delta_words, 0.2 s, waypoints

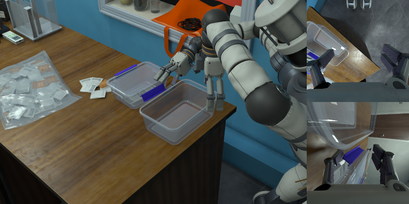R 4 840 1200, -63 37 -68, -24 -93 -29, 80. L 139 654 874, 0 100 0, 3 0 -100, 120. Camera 1671, -2 61 79, 100 4 0

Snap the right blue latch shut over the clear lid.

R right 4 up 10 near 4 tipright 1 L right 0
